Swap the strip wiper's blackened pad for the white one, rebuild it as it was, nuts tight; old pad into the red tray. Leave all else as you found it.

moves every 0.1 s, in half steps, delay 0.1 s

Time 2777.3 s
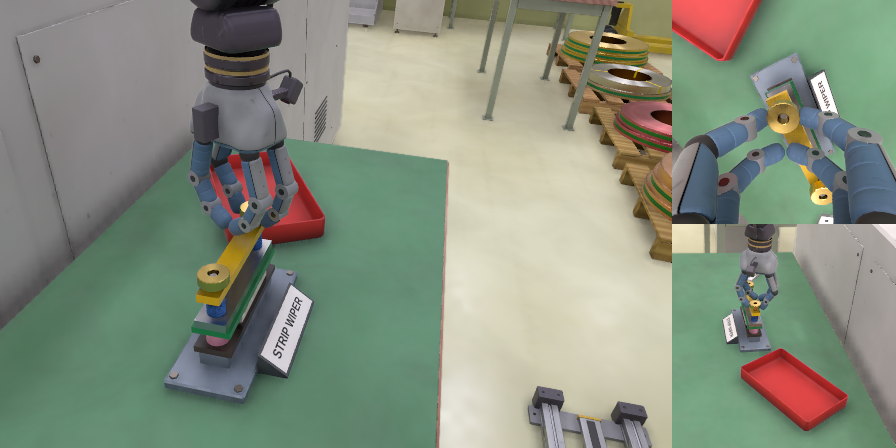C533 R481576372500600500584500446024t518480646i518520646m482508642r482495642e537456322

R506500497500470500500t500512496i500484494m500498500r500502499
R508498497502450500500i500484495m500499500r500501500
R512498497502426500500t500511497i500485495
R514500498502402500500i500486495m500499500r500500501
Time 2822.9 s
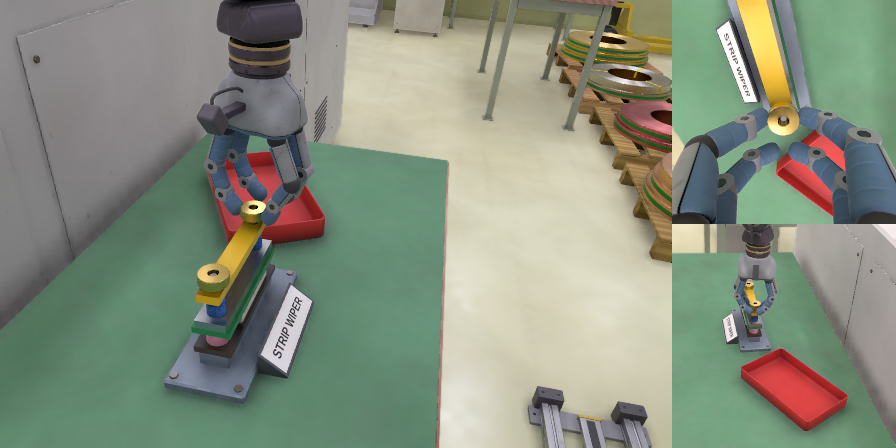C533 R484576380500600500402500521025t519480647i518520647m482512644r482488644e537458325

R482500500502382500500i502487496
R482500498502382500500i502488496
R485500492500380500500t499508498i502489497m500500499r500500499
R485498490500380502500t499508497i502489496
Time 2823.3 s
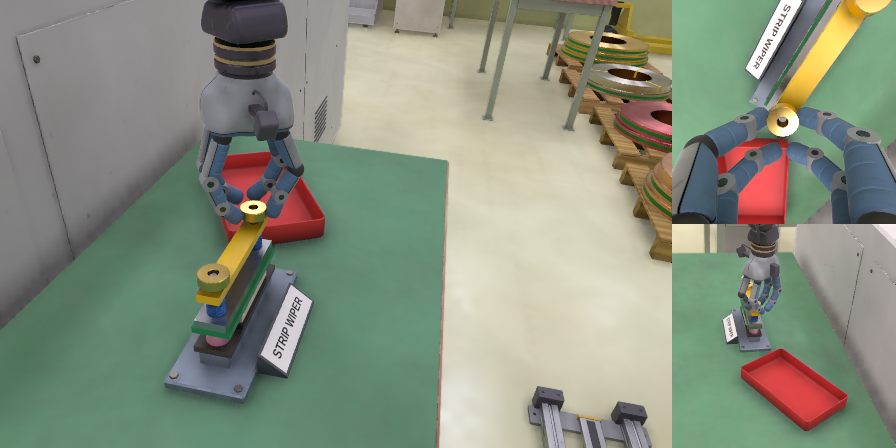C533 R481576379500600500419500442024t519479647i518520647m482509643r482490643e536458325

R490500485502382500500i502489496m500501500r500499500
R492498485502382502500i502490496
R496500482500382500500t499510497i502488496m500499500r500501500
R500500482500380500500t499511496i503485495m500497499r500504499
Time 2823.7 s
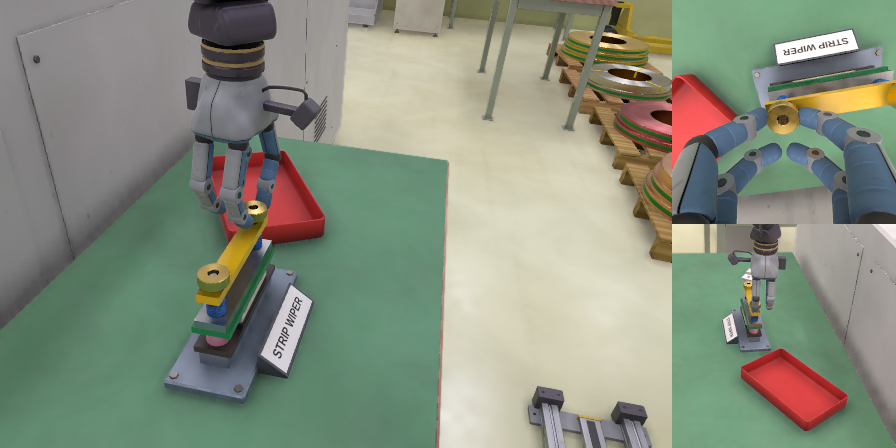C533 R479576377500600500477500403025t519479647i518520647m482510643r482490643e535458324

R500500482502392500500t499513496i503483494m500494498r500506498
R505498487502414500500t499511496i503486495m500498499r500502499
R503500492500446500500i503485495m500499500r500501500
R500500496498474502500t499511496i503486495r500499500
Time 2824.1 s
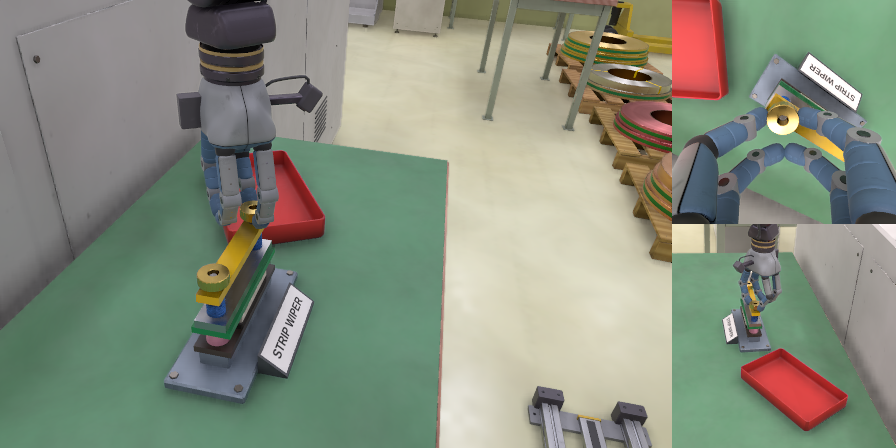C533 R480576374500600501553500415024t519480647i518520646m482507642r482493642e536457322

Rt499510497i503487496m500501501r500499501
Rt499509497i503488496m500502501r500498501
Ri503489497r500498501
R500500500500502500500t500504499i502494498m500501500r500499500
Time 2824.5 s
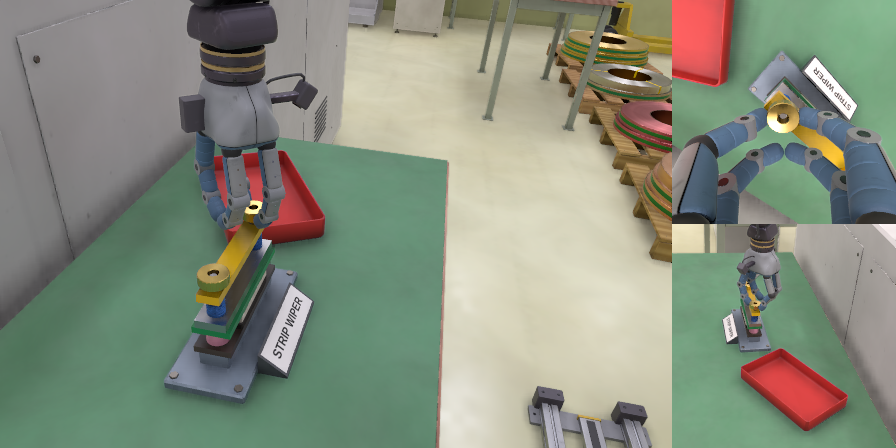C533 R480576373499600500558500418024t518480647i518520647m482508643r482491643e536457322

R500500500500508500500t501500500i500499500m500499499r500501499
R498500502500520500500i500501500m500499499r500501499
R496500504500536498500t500499500m500501500r500500499
R497500508500558498500r500499500
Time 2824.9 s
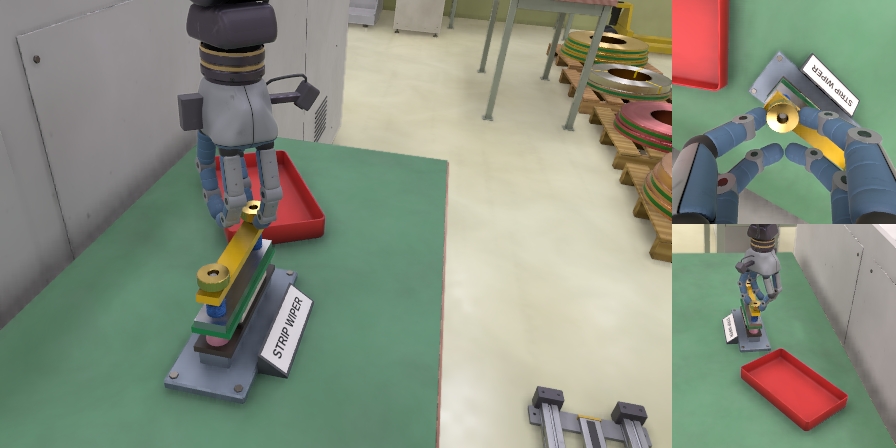C533 R479576374500600500546500411027t519478647i518521647m482508642r482492642e536457323

R497500512500584500500t500499500i500501500r500498501
R500500516500604500500t500496499i500505499m500506500r500494501
R500502516498612500500t500492499i500508500m500514503r500486503
R504502516498612500500t500494500i500506500m500516503r500485503
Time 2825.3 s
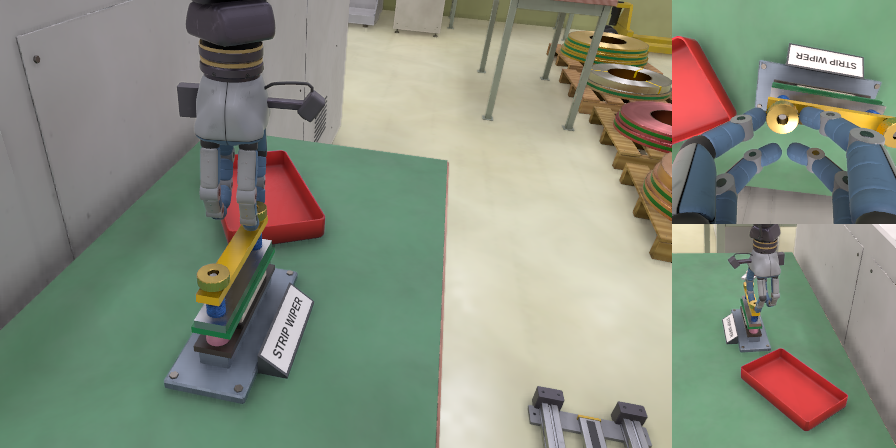C533 R479576377500600500481500402035t519474646i518525646m482514643r482486643e535458324

R508500515500612500500t500498500i500503500m500513503r500487503
R512500515500612498500m500508502
R512500513498612500500m500504501r500496501
R513500509498612500500
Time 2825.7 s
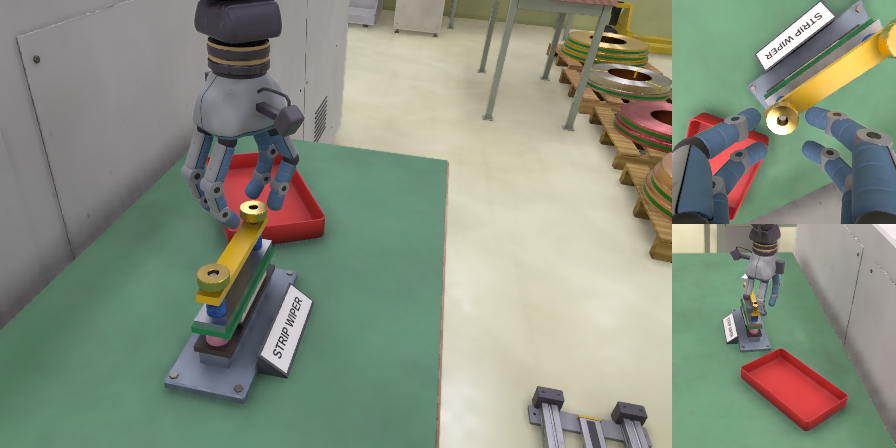C533 R481576379500600500423500436041t519471646i518528647m482526646r482474646e536458325

R517500506500612500500m500501500r500498500
R518500502500612498500
R518500500498612500500
R516500496498612500500
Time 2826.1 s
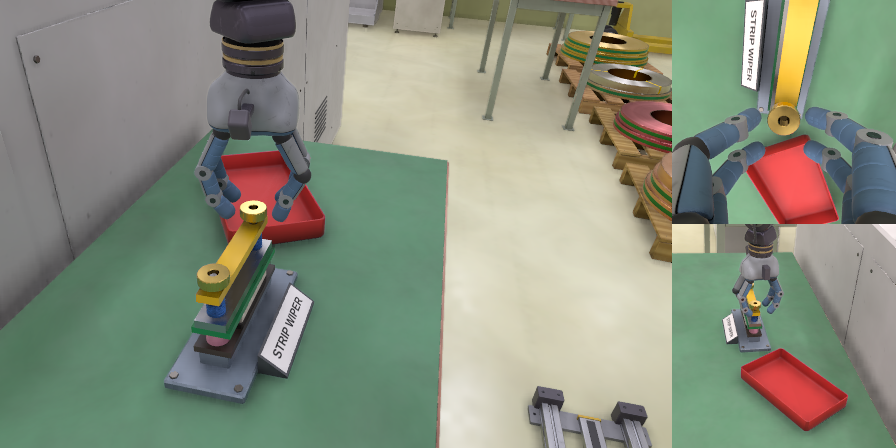C533 R484576380500600500402500519040t519472646i518528646m482528647r482472646e538457325

R515500494500612500500
R513500488500612498500
R511500487500612500500
R507500489498588500500
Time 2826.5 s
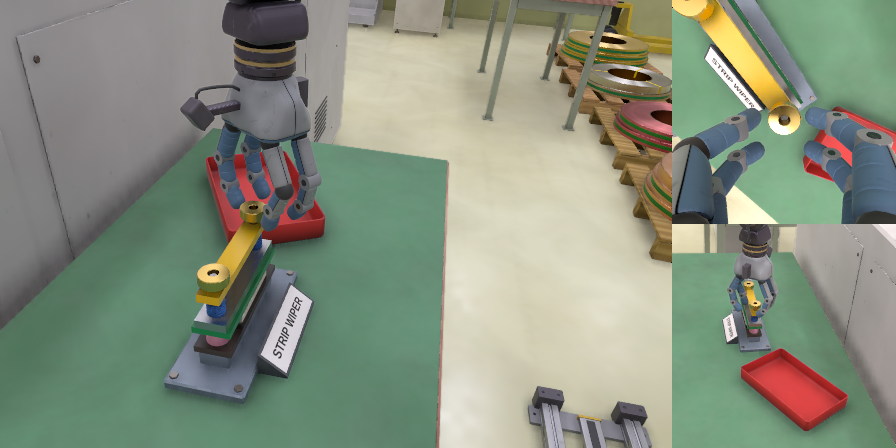C533 R487576378500600500444500583040t519472646i518528646m482528647r482472646e539456324

R503500494500546500500
R502500500500514500500
R500500500
hold
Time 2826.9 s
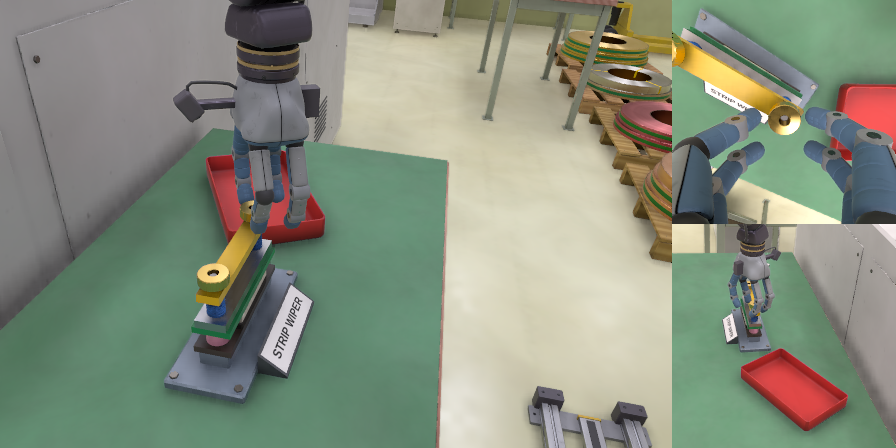C533 R488576378500600500462500593040t519472646i518528646m482528647r482472646e540456324

Rt499503500i500497500m500497500r500503500
Rt499507500i500493500m500495500r500507500
Rt500510500i500495500r500510500
Rt500505500i500495500m500495500r500505500
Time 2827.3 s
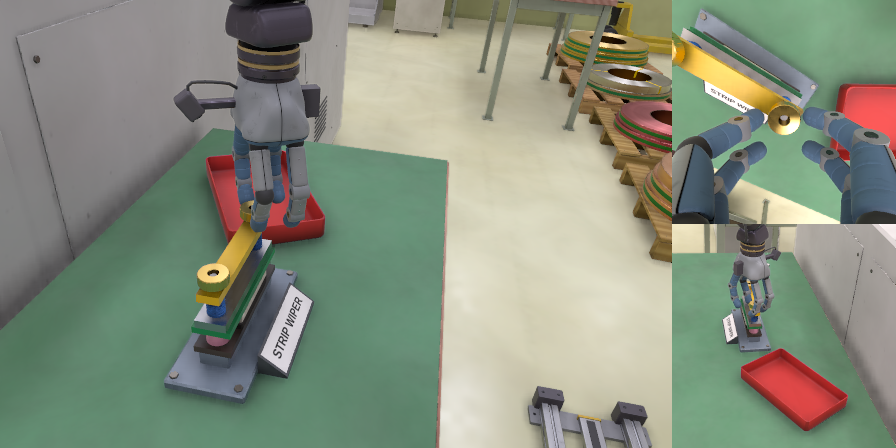C533 R487576377500600500462500592030t518478646i518523647m482524647r482477646e540456324

Rt500504500i500495500m500495500r500505500
Rt500499500m500495500
Rt500505498i500494498m500495498r500506498
Rt500510497i500488496m500490496r500511496
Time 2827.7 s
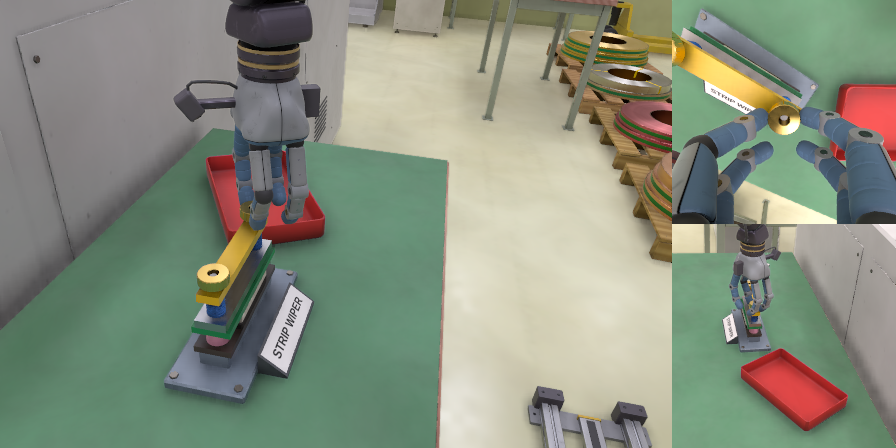C533 R487576378500600500462500592027t518479647i518522647m482519646r482482646e540456324

Rt500514495i500484493m500487494r500515494
Ri500484494r500511496
R500500500500496500500t500513496i500483494m500493498r500507498
R500500502500486500500
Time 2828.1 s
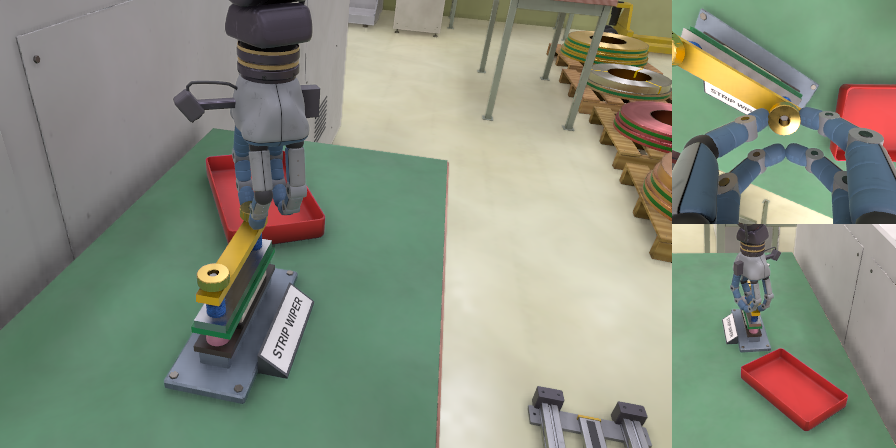C533 R487576377500600500461500592024t518481646i518521646m482508641r482494642e540456324

R498500504500468500500
R495500507500450500500t500511496i500484495m500499500r500502499
R493500509500426500500t500509497i500487496m500501501r500499500
R489500511502404500500t500508497i500490497m500504501r500497501
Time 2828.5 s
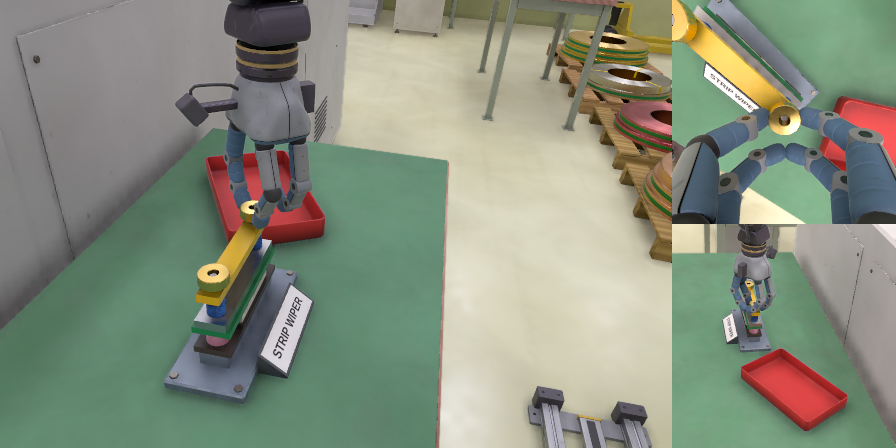C533 R487576379500600500433500574024t519481647i518521646m482508642r482494642e539456324

R487500510502390500500t499506498i500491498m500505502r500495502
R483500508502384500500t499505498i500493498m500505502r500495502
R483498508500384502500
R482500502500384502500t499508498i500491497m500499500r500501500
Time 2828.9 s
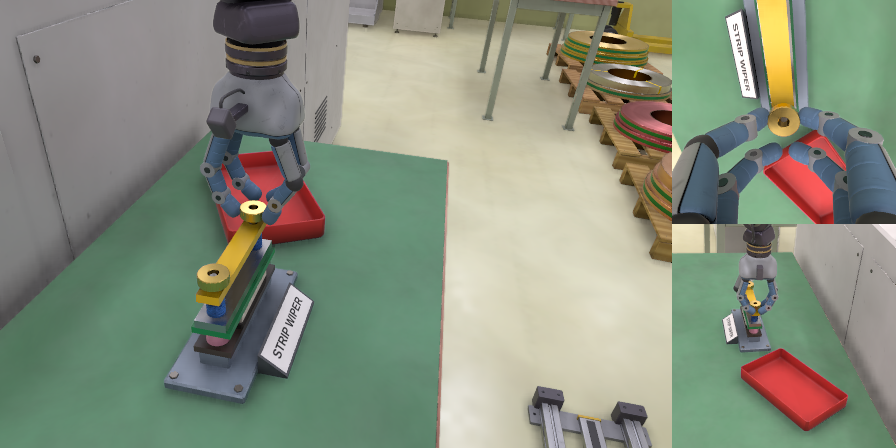C533 R484576380500600500400500505024t519480647i518520646m482513645r482489644e537458326

R482500500502384502500t499510496i500489496m500496498r500504498
R483500494502384500500t499512496i500487495m500494497r500506497
R485498490502384500500t499510497i500489497m500497499r500503499
R484498488502384500500t499511496i501488496m500498499r500502499
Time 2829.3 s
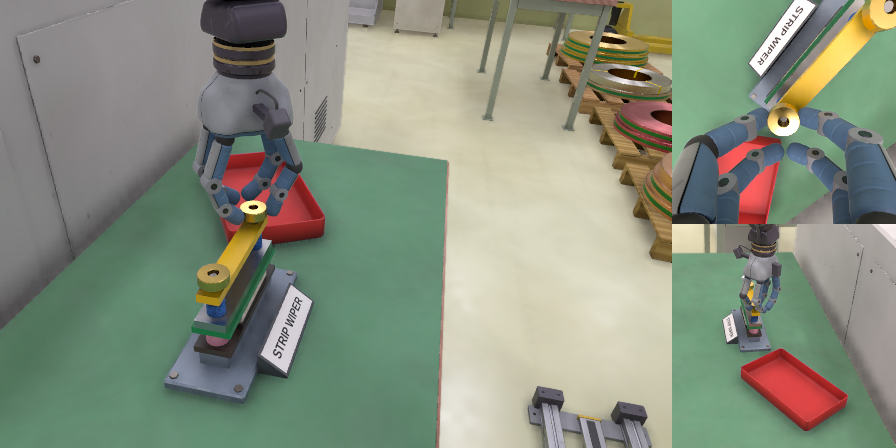C533 R480576379500600500427500432024t519480647i518520646m482509642r482493642e536458325

R490500483500384500500t500510497i501489497m500501501r500499501
R490500485500384502500
R496500482500384502500t499510497i501490497
R500500482502384500500t499509497i501491497m500502500r500498500
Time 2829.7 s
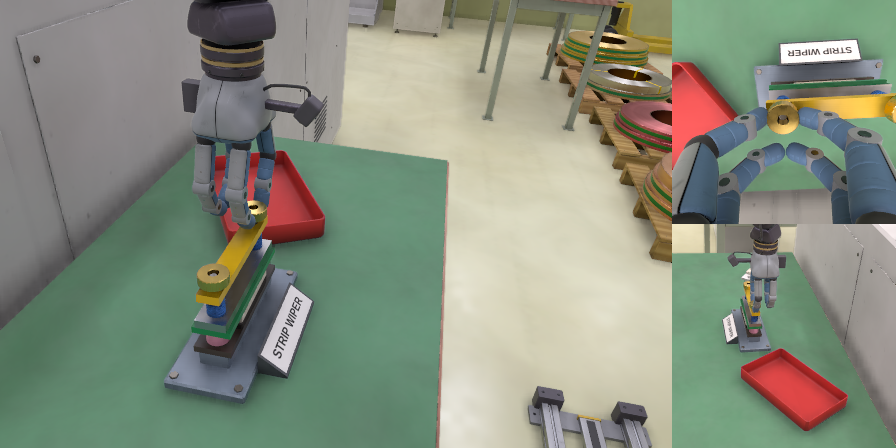C533 R479576376500600500499500400024t520480647i518520646m482509643r482493643e535458324

R500500484502396500500i501493498m500503501r500497501
R505500487500416500500t499505498i501496499m500506502r500494502
R505500491500446500500t499507498i501494498m500504501r500496501
R504500496500474500500t500505498i501495498m500504501r500496501
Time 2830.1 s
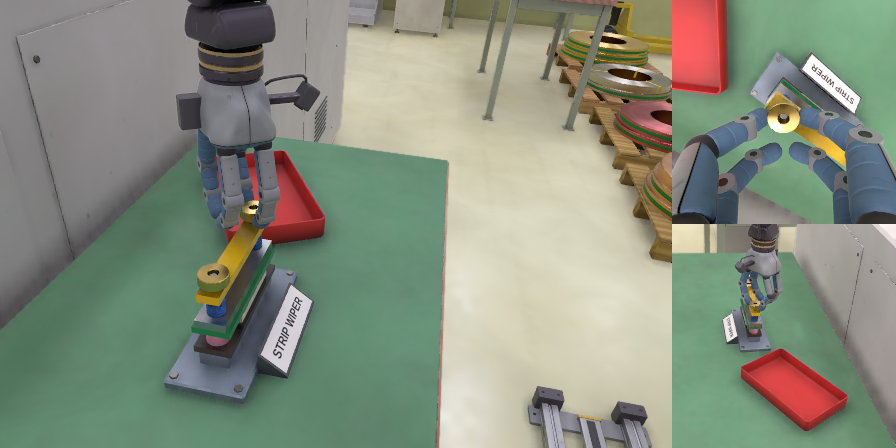C533 R480576374500600500555500417025t518480647i518521646m482514645r482488644e536457322

Rt500507498i501494498m500501500r500499500
Rt500509497i501492497m500497499r500503499
Rt499510497i501489497m500494498r500505498
R500500500500504500500t500505498i501495498m500498499r500502499
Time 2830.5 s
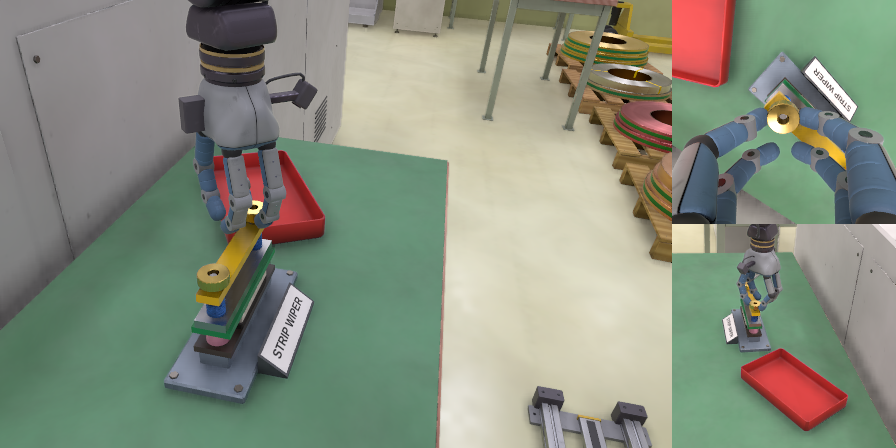C533 R480576373500600500558500419025t519480647i518520646m482513644r482489644e536457322

R498500500500510500500t500499500i500501500m500502501r500498501
R498500502500522500500m500505501r500496501
R496500504500536500500t500499500i500501500r500496501
R497500508498560500500t500499500i500501500m500503501r500497501
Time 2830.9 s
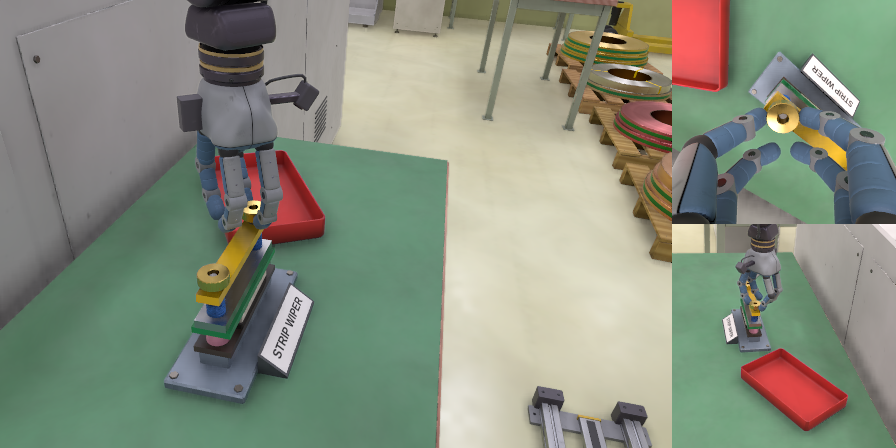C533 R479576374500600500546500411028t519478647i518522646m482515644r482487644e536457322

R497500512498588500500t500499500i500502500m500503500r500497500
R500500516500606500500t500495500i500505500m500506501r500494501
R500500518500614500500t500494499i500506500m500510501r500489501
R504500518498616500500t500496500r500489502
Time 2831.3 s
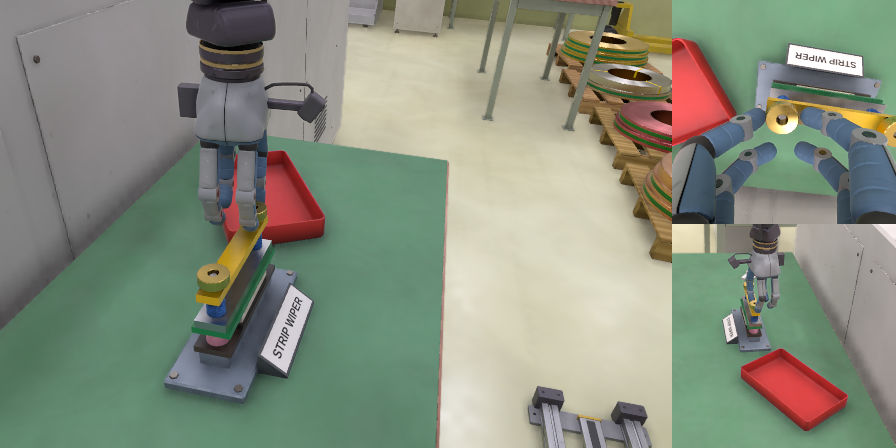C533 R479576377500600500480500402036t519473647i518526646m482521645r482482645e535458324

R508500515498616500500m500507501r500491501
R512500513498616498500r500495501
R513500511500616498500
R515500508500616500500
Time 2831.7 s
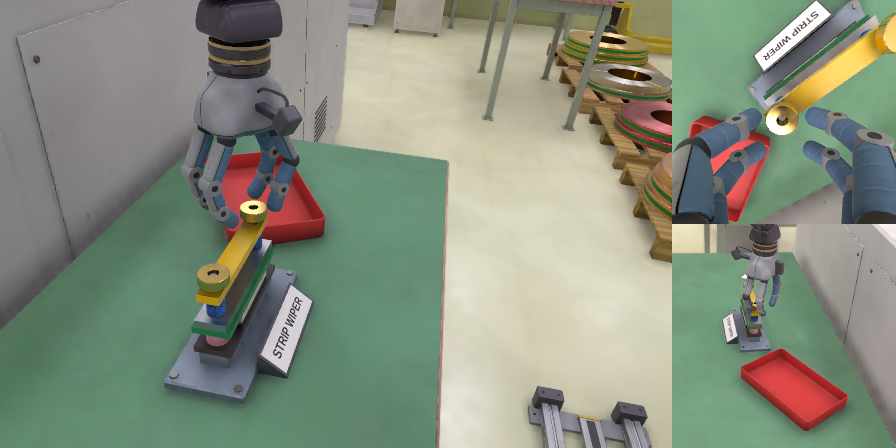C533 R481576379500600500415500448040t519472647i518528646m482527646r482473646e536458326

R517500506500616500500r500499500
R518500502498616500500
R518502498498616500500
R517500494500616500500
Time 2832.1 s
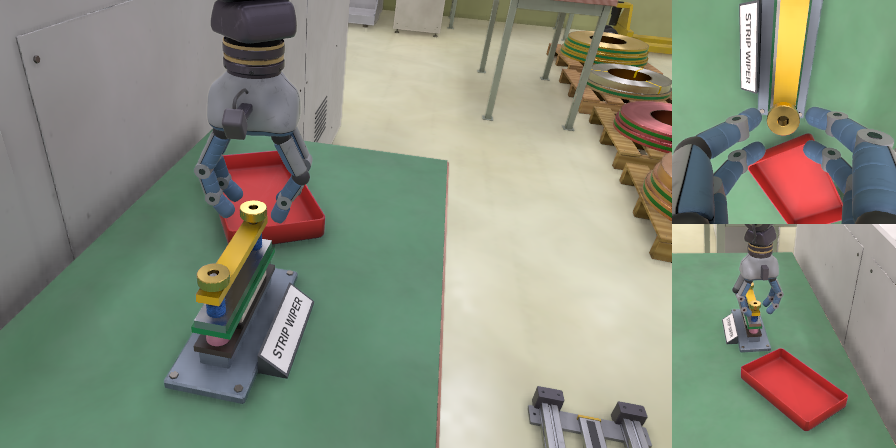C533 R484576380500600500401500516040t519472647i518528646m482527646r482472646e537458326

R515500492500616500500
R513500488498616500500
R509500487498616500500
R506500483498616498500
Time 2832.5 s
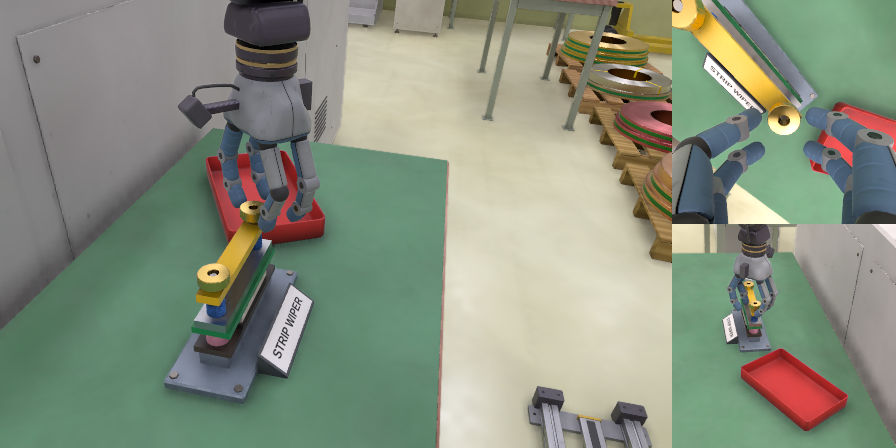C533 R487576378500600500453500588040t519472647i518528646m482527646r482472646e540456324

R504500483500616498500
R502500484500616500500
R498500482500616500500
R494500483498616500500
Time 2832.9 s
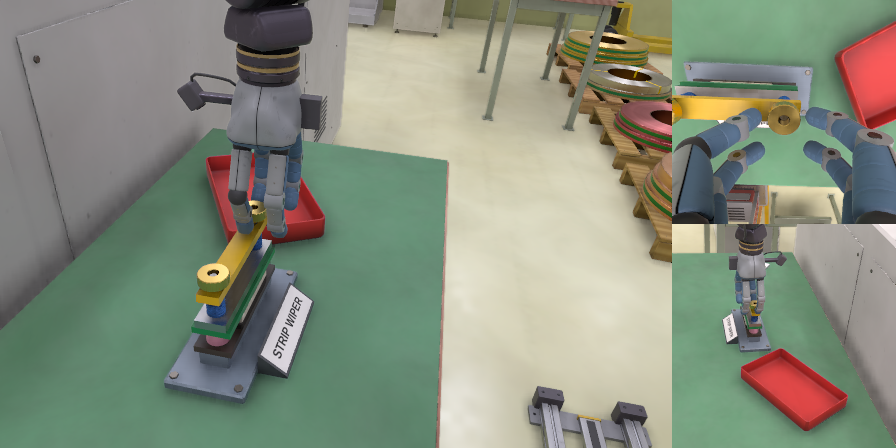C533 R488576374500600500531500595040t519472647i518528646m482527646r482472646e540455322

R488502485498616500500
R486500487498616500500
R485500490500616500500
R485500494500616500500
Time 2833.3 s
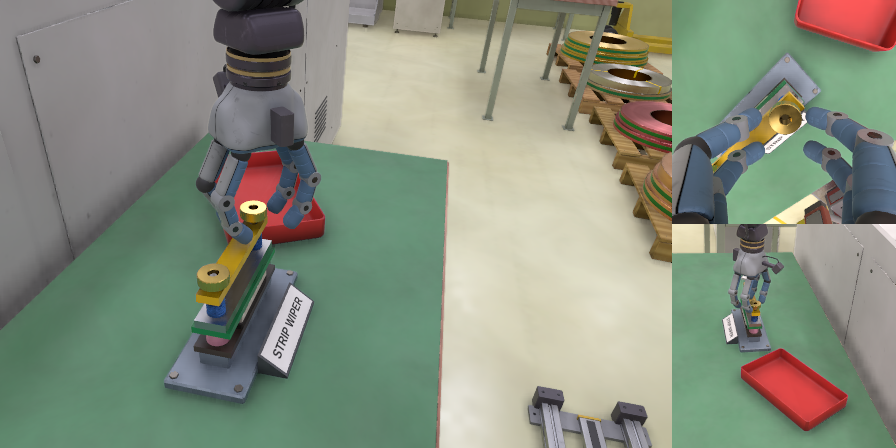C533 R485576372500600500591500543040t519472647i518528646m482527646r482472646e539455321

R484500498500616500500
R482500500498616500500
R482500504498616500500
R486500504498592500500
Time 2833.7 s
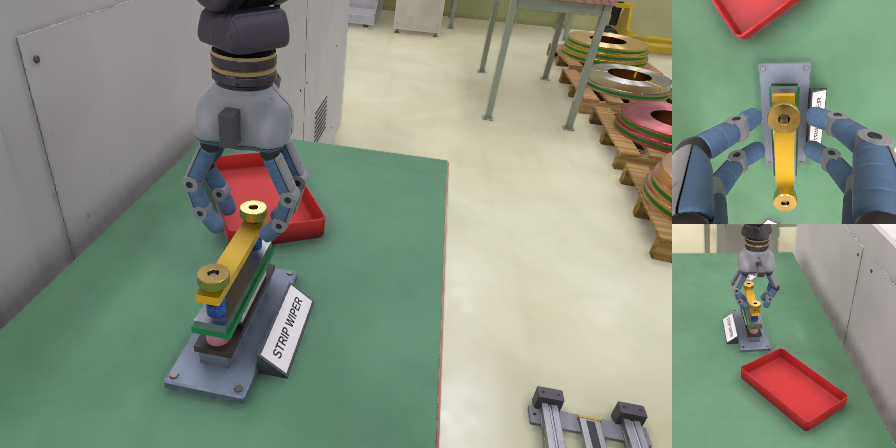C533 R482576372500600500593500464040t519472647i518528646m482527646r482472646e537456321

R494500503500548500500
hold
hold
hold
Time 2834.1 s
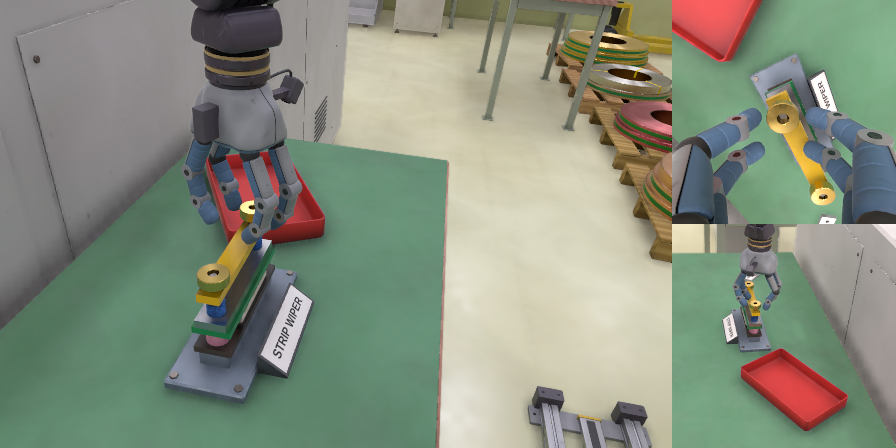C533 R481576372500600500583501445040t519472647i518528646m482527646r482472646e537456321

Rt500504499i500497500m500497500r500503500
Rt500506499i500494500m500496500r500506500
Ri500490500r500509500
Rt500504500i500496500m500496500r500504500
Rt500504500i500496500m500496500r500504500
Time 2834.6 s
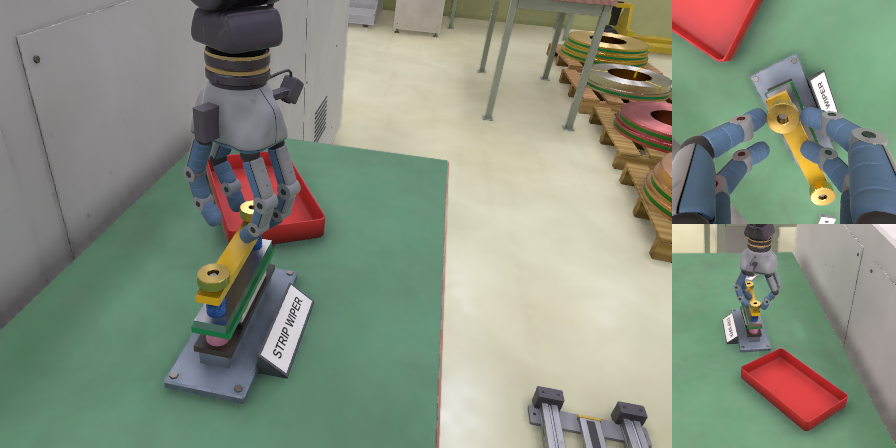C533 R481576372500600500583501445028t519477646i518521646m482523646r482479646e537456321

Rt500499500i500501500m500496500r500503500
Rm500496500
Rt500504499i500494499m500496499r500504499
Rt500509498i500487497m500491497r500510497
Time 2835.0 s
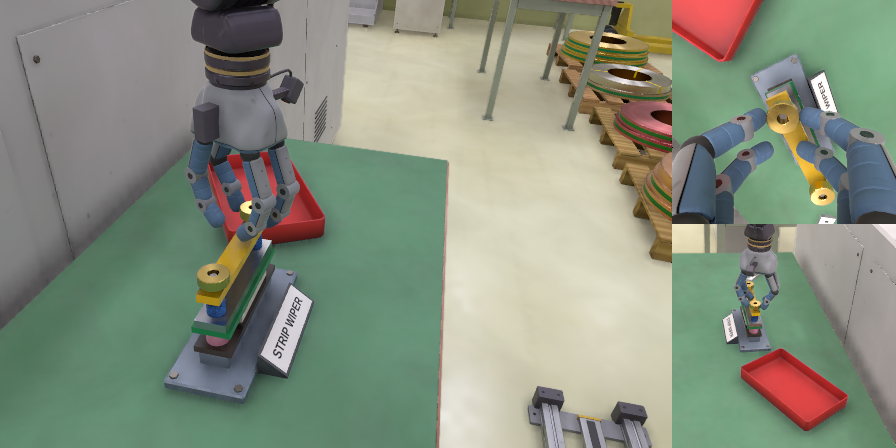C533 R481576372500600500583501445028t519477646i518522646m482519646r482482646e537456321

Rt500513496i500482494m500486495r500514494
R500500500500496500500m500489496
R500500500500486500500t500513496i500482494m500492497r500508497
R504500498500470500500
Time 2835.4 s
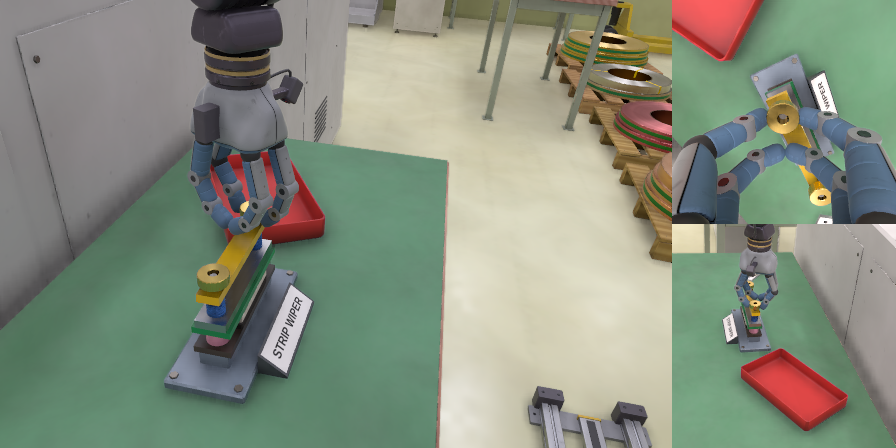C533 R481576372500600500586500448024t519480646i518520646m482508642r482494641e537456321

R508500497500450500500
R512500497500426500500
R514500498500402500500t499511496i500484494m500498499r500502499
R516500500502388500500t499510497i500485495m500499500r500501500
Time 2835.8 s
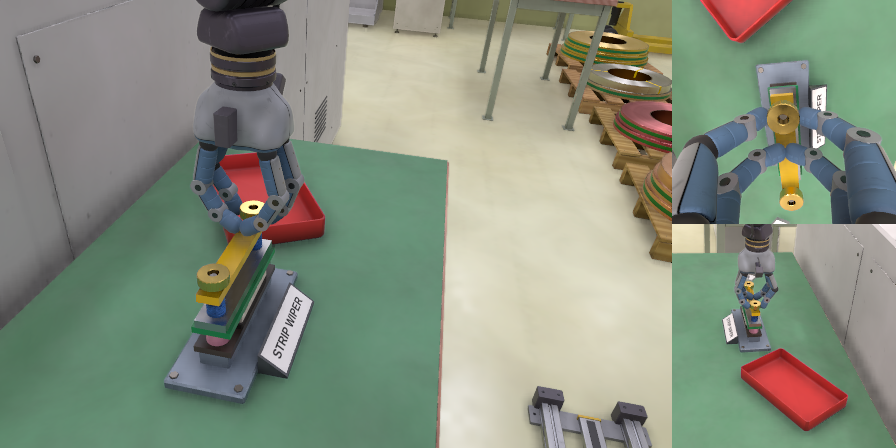C533 R483576371500600500600500494024t520480646i518520647m482508642r482494642e538455321

R516500502502382500500i500485495m500500501r500500501
R517500506502380500500t499509497i500486495m500501501r500499501
R514500513500380500500t499508497i500487495r500498500
R510500515500380500500t499506498i500488496m500502501r500497501
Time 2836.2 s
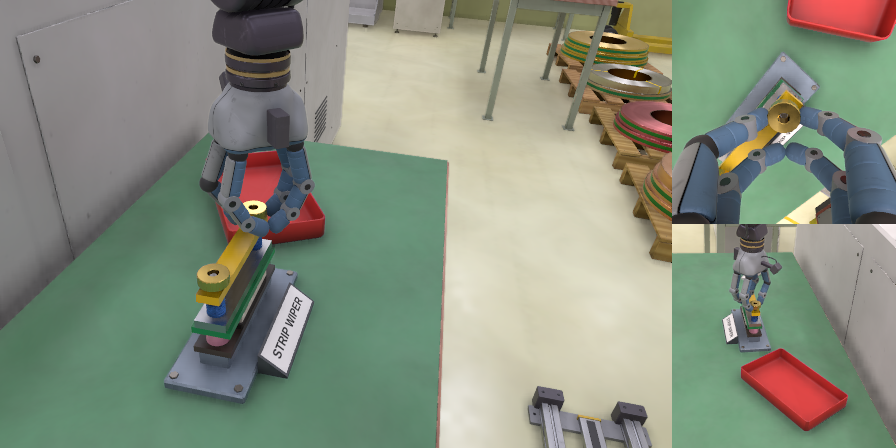C533 R486576372500600500579500561024t519480646i518520647m482509643r482493643e539455321

R508500515500380502500t500505498i500490497m500504501r500496501
R508500515500380500500t499507498i500489497m500503501
R502500518502382500500t500506498r500499500
R498500516502382500500t499509497i500485495m500497499r500503499
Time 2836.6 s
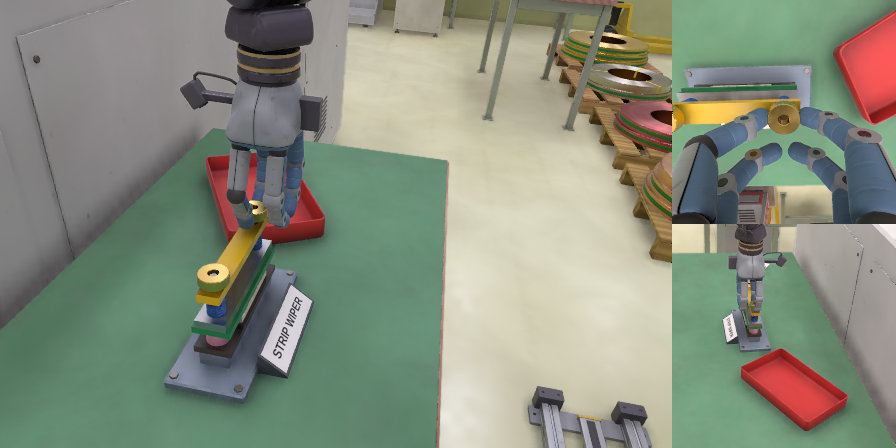C533 R487576376500600500498500600025t519480646i518521647m482512644r482490643e540455323

R496498517500382500500i500484494m500496498r500504498
R490500515500380500500m500496498r500504499
R489500513500380500500i500485495m500498499
R489500511500380502500i500486495r500500501
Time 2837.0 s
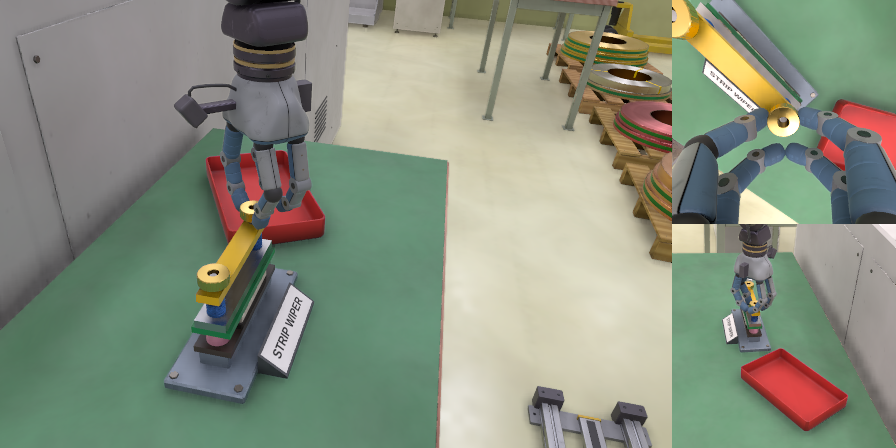C533 R486576379500600500425500566024t519480646i518520647m482508642r482493642e539457325

R485500508502380500500
R485498506502380500500i500488496m500501500r500499500
R482500500502382500500t500508498m500502501r500499500
R482498500500382502500i500489496r500498500
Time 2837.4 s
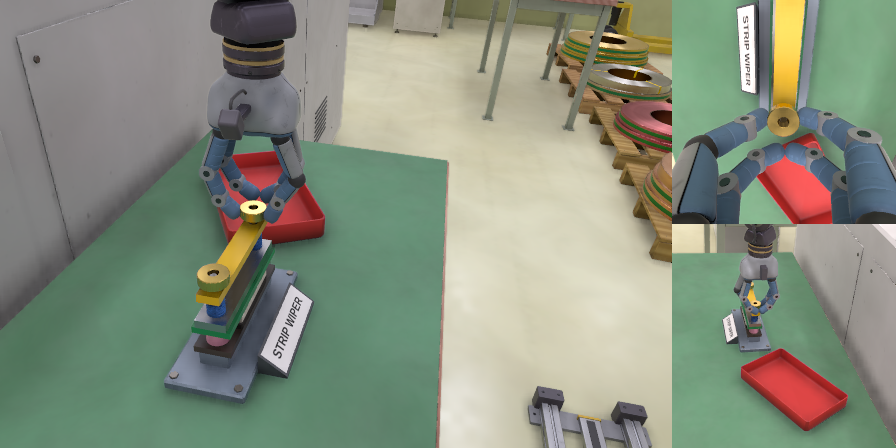C533 R483576380500600500401500490024t519480646i518520646m482509643r482493643e537458326

R481500496500382502500
R485500490502380500500
R485500490502380500500t499508497i501490497m500501500
R490500483502380500500i501490497
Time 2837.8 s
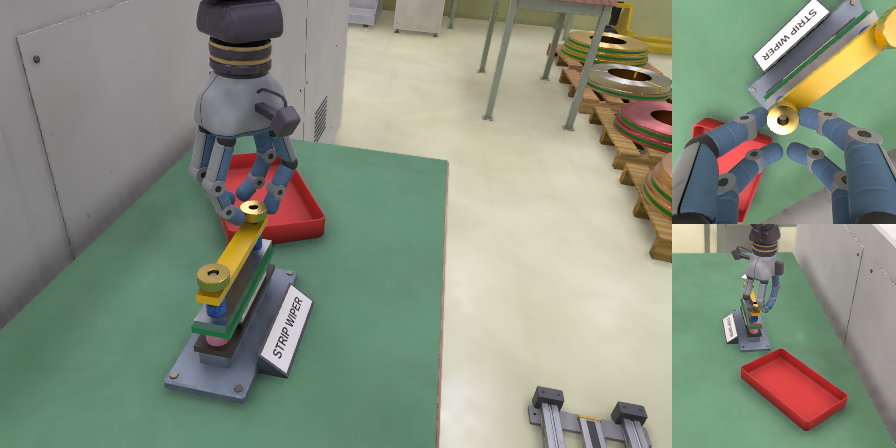C533 R480576378500600500440500420024t519479647i518520646m482510643r482491643e535458325

R492500485500382502500m500502501r500499501
R496498482500382502500t499507498i501491498
R500500482500382500500t499509497i501488497m500499500r500501500
R502500482502392500500t499510496i501486495m500496498r500504498
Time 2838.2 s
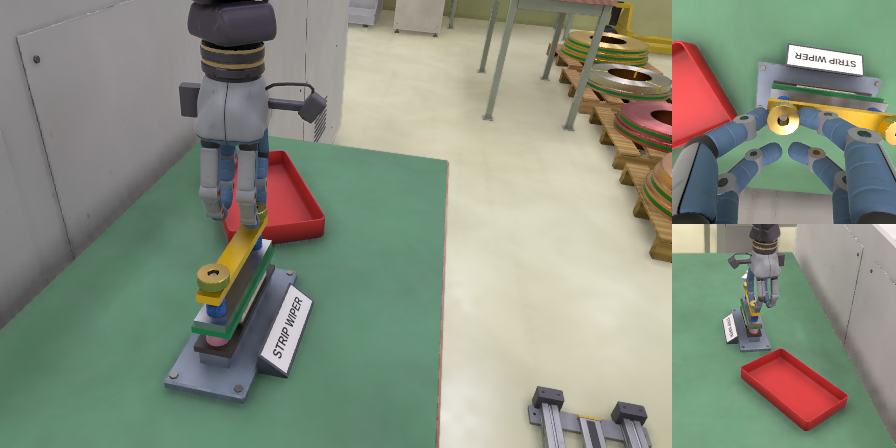C533 R479576375500600500518500402024t519479647i518520647m482511644r482490644e535458323

R505500487502414500500i501487495r500503498
R503500492500444500500t499510497i501487496m500498499r500502499
Ri501487496
Rt499512496i501485495m500498499r500502499
